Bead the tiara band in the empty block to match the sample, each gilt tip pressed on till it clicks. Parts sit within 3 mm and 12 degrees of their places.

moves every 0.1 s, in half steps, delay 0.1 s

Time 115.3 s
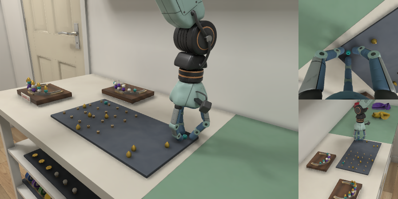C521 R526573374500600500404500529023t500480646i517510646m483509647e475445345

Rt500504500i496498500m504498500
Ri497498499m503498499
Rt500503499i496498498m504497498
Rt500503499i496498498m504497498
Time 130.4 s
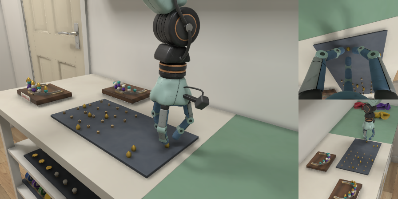C521 R513568363500600500401500488023t500480647i517510647m483510646e468433339

R500522500
R500516500
R500512500
R500508500
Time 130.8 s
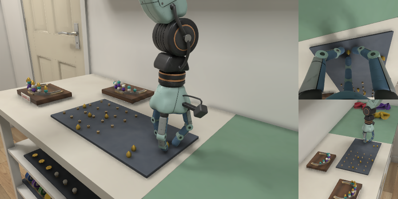C521 R513572363500600500401500488023t500480647i517510647m483510646e470436341

hold
Rt500505500i496498500m504497500
hold
Rt500505500i496498500
Rt500505500i496498500m504498500
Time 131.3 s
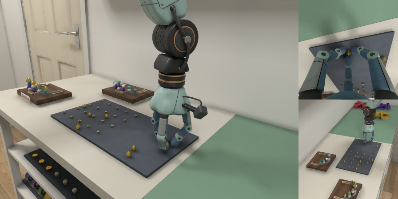C521 R513572363500600500401500488017t500484647i514509646m486508646e471436341

Rt500505500i496498500m504498500
Rt500505500i496497500m504498500
Rt500500499i500499500m502499500
Rt500503498i496497498m504497498
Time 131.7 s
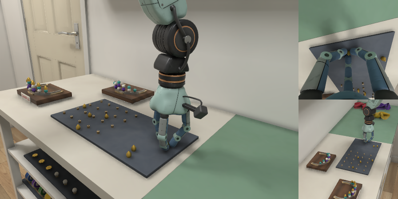C521 R513572363500600500401500488009t500488647i511507647m489507647e471436341

Rt500507496i492495495m508496495
Rt500507497i492496496m507496496
hold
hold
